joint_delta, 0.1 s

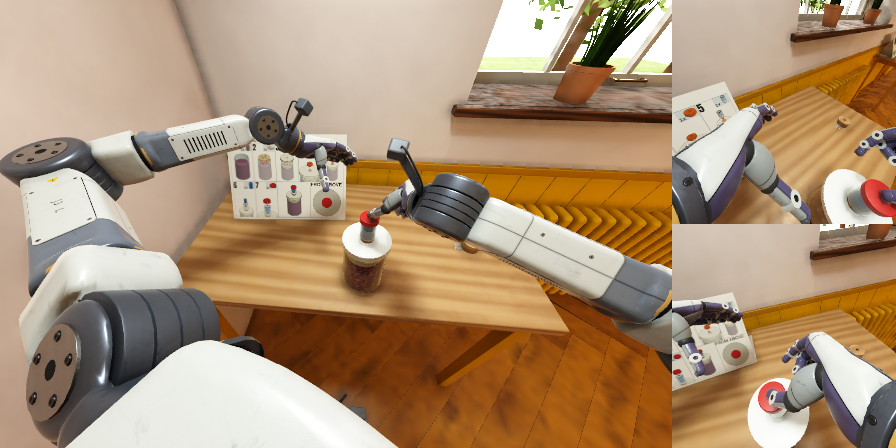R joints 83 8 -79 107 41 -74 116, 493 192 254, 2 66 -75, 100 -4 0, 31, tips 18 15 124, 15 79 125, 6 43 74, -10 40 66, -21 39 59. L joints 127 84 -123 108 106 -41 40, 541 330 261, 9 -63 -77, -99 -13 0, 96, tips 15 31 112, 21 -125 112, 4 -125 113, -12 -126 110, -29 -121 89. Torso joints 663. Base. Head 36 44. Camera 115 46 579, 59 42 -69, 58 -81 0

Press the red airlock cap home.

R504495501496502496496501t487500500i500500500m500500500r500501499l500500500 L499498500496504500497500t500500500i500500500m500500500r500500500l500500500 B500500500 E499500
